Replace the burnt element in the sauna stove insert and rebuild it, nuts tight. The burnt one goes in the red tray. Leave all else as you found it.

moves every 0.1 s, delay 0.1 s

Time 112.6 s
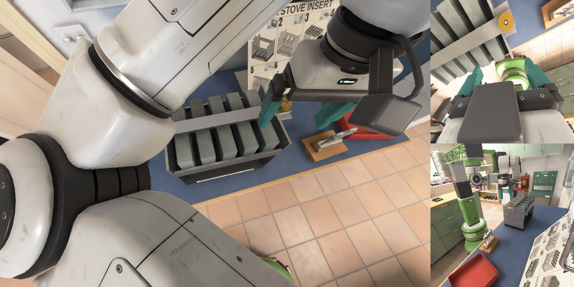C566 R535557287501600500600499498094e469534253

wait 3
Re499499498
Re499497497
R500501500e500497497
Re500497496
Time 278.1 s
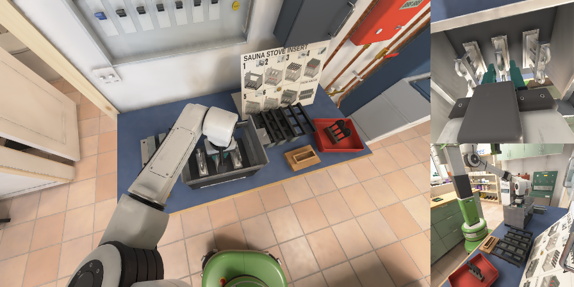C566 R504636297500600500597500524032e467564225

R500462499e491479502
R500454500
R501449500
R505448502500500500504
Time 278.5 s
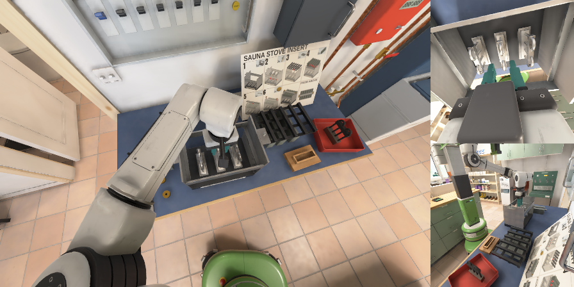C566 R504618297500600500597500524032e464556225

R512450507e496474517
R524462515500500500508
R538480522
R546495527500500500513
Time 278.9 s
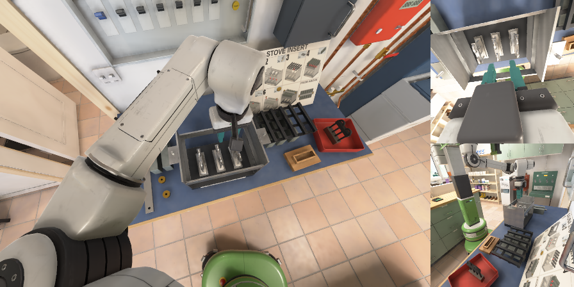C566 R511600302500600500597500524033e463546233

R549500528500499500500e524501550
R549502528500499500505e527501548
R548503528e530503545
R548506528501500500505e532503542
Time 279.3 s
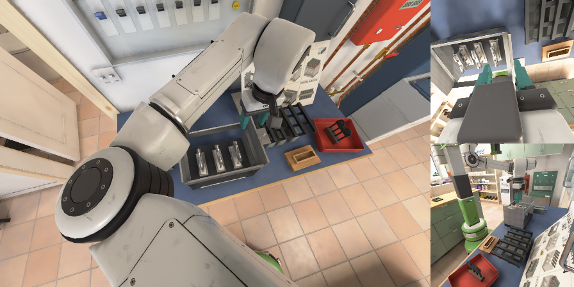C566 R532600314500600500597500525050e472547254

R548507528501499500500e534501540
R547509527500499500505
R546512527
R546516526501500499505
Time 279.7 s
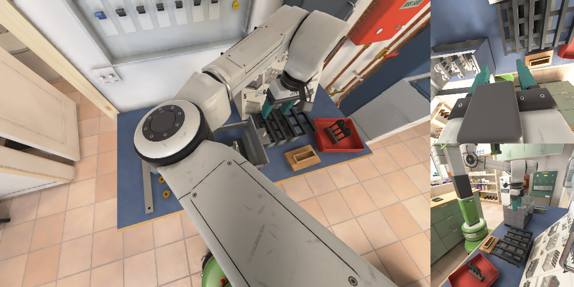C566 R552603326499600499597501526060e487548272

R544520526
R541527524501499500505e541509522
R537533522e540510518
R530538518501500500504e535514512
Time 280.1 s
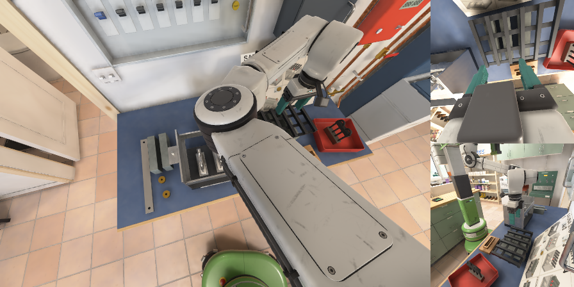C566 R571614337500600499596501526070e506552284

R521542513501500499500e527518505
R512538508
R505529504
R501517502
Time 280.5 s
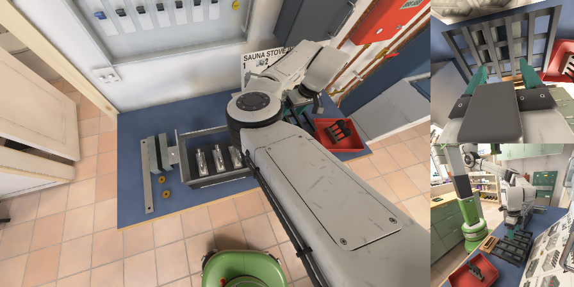C566 R579630342500600500596500527074e518558287

R500507500
hold
hold
hold
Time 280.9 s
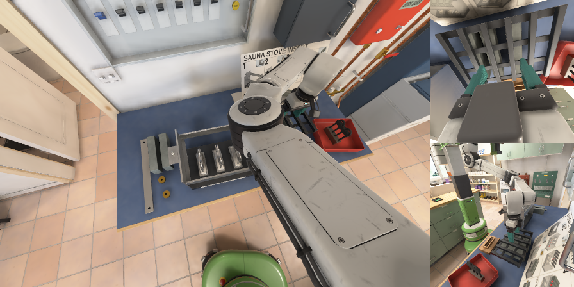C566 R579633342500600500596500526074e520560286

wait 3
R500511500
R500522500
R500526500
R500522500
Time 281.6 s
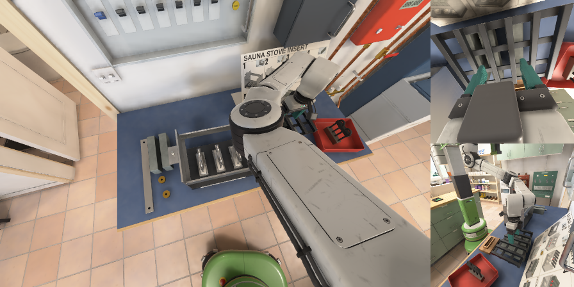C566 R579638342500600500596500526074e521563286

R500516500
R500509500
R500504500
hold
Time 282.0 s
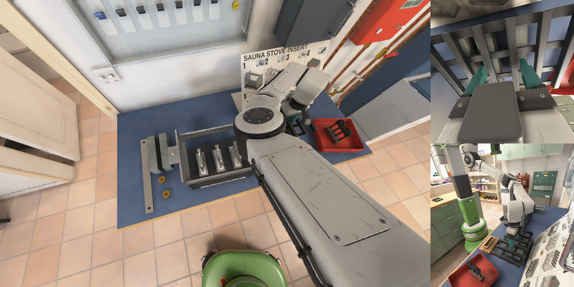C566 R579645342500600500596500527074e523566285

hold
R500499500500500500476
hold
hold
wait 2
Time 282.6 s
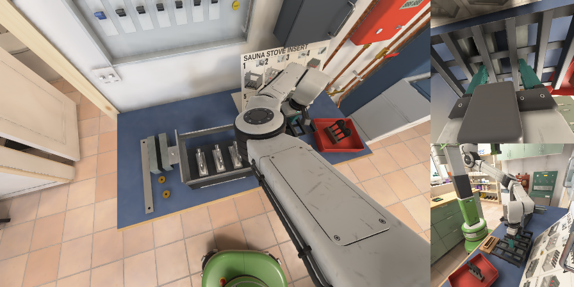C566 R579646342500600500596500527066e523566285

hold
hold
hold
R500489499e496492503
R500477499
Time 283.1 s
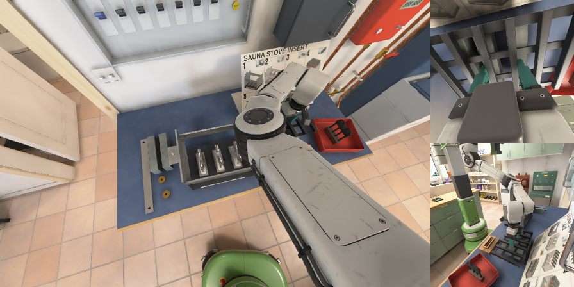C566 R579645342500600500596500527063e523566285

R500463500
R500453500
R498446500e488476506
R497443499e487473506
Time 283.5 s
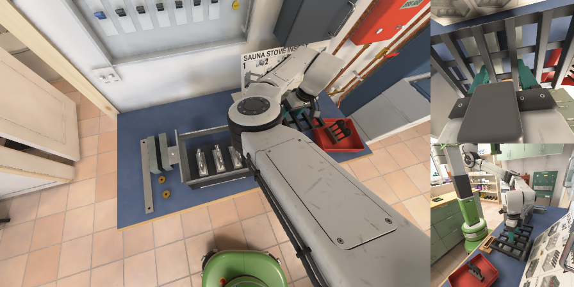C566 R579630342500600500596500527063e519560286

R496444497e487473505
R493445495500501500500e486475503
R486447492e481474500
R479452488
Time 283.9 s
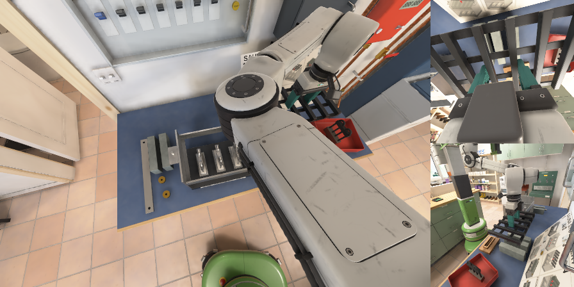C566 R576607340500600500597500525063e513550288

R467469481
R458487475
R453496473e457503471
R453497472499501500500e458501468
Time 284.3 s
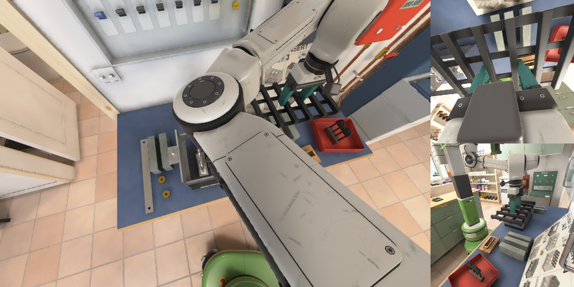C566 R561597331500600501597500525063e499545282

R453498472e460500466
R452499472e462502463
R452498472e464502460
R453497472e467501458
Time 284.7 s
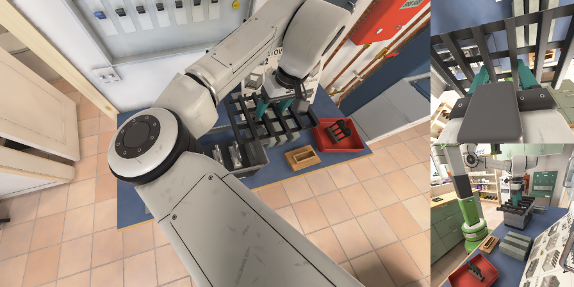C566 R541597319500600500597500524063e482546267

R453498472e469498456
R453498472
R453498472500501500500
R455499473
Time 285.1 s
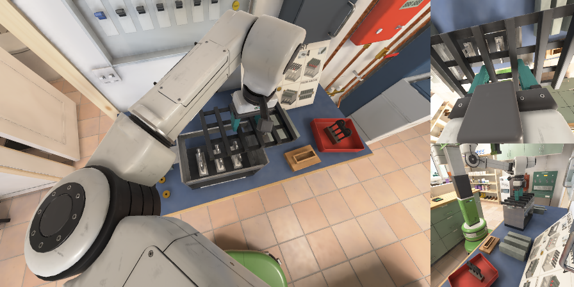C566 R521597307500600500597500524063e469546248

R460506476
R467514480e490504465
R480517488e496506479
R491515495e499505490
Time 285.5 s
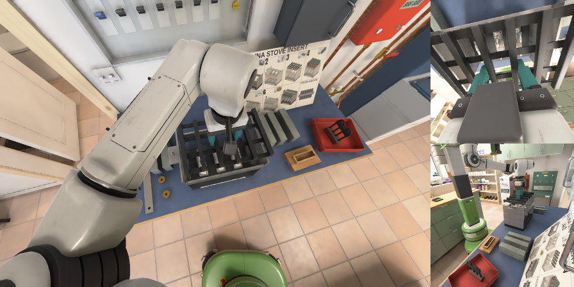C566 R505602298500600500597499523063e462548229

R499508499
hold
R500497500
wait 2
R500499500
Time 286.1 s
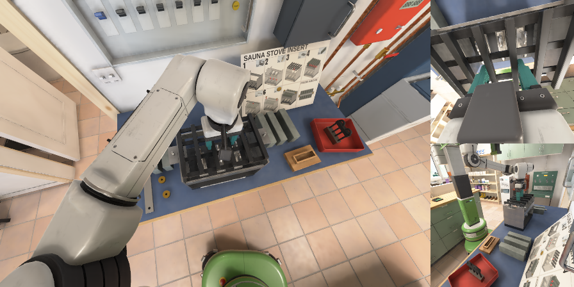C566 R504606297500600500597500523063e462550226

R500502500
R500503500
R500503500
R500503500
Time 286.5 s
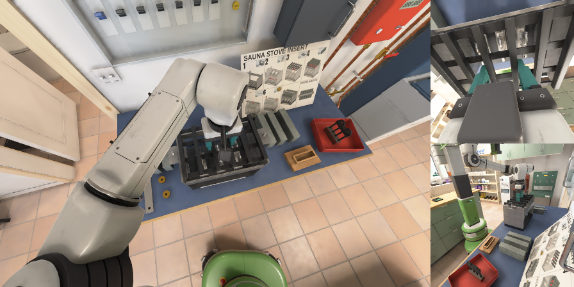C566 R504607297500600500597500523063e462551226

R500503499
R500503499
R501503499
R501503500
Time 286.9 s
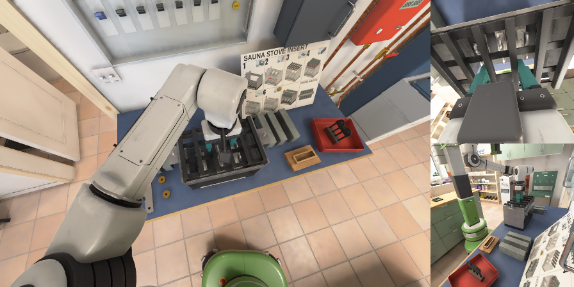C566 R504610297500600500597500523063e462552226

R500503500
R500503500
R500503499
R500502500
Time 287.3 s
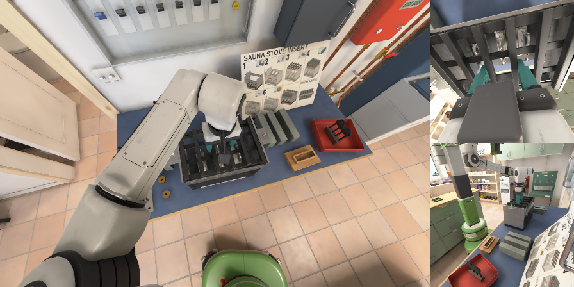C566 R504613297500600500597500523063e463554226

R500502500
R500503500
R500503499
R500503500
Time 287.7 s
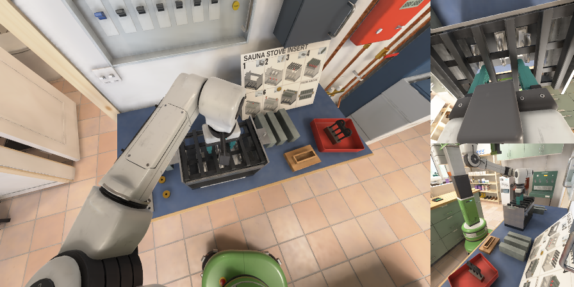C566 R504615297500600500597500523063e463555225

R500503500
R500503500
R500503499
R500503499
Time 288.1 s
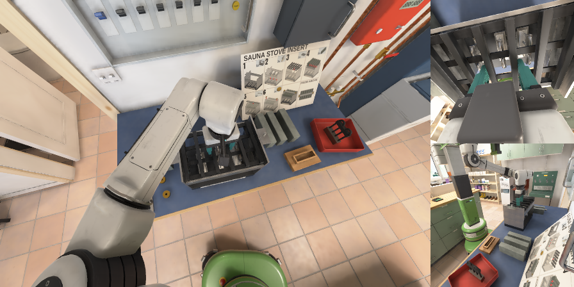C566 R504618297500600500597500523063e464556225

R500503500
R500502500
R501502500
R501503500
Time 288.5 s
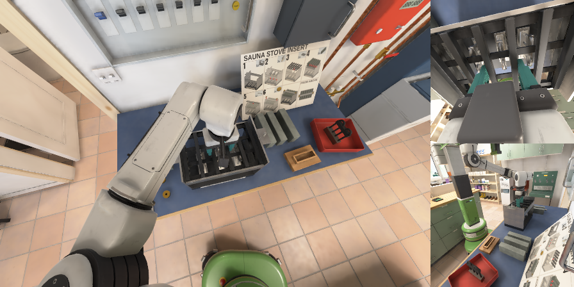C566 R504620297500600500597500523063e464558225

R500503500
R500503499
R500503499
R500503500
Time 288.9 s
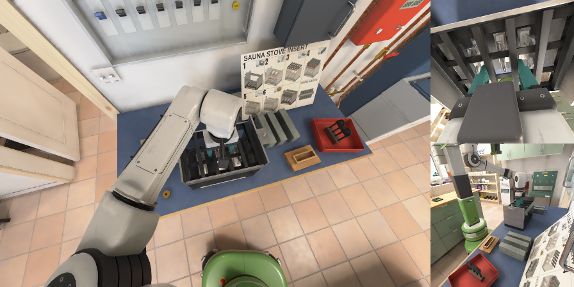C566 R504623297500600500597500523063e465559225

R500503500e500499502
R500502500e500498502
hold
hold
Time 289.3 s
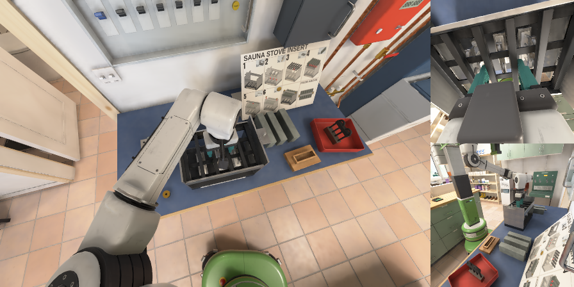C566 R504624297500600500597499523063e465560225

hold
R500497500
hold
hold
hold
R500500500500500500513
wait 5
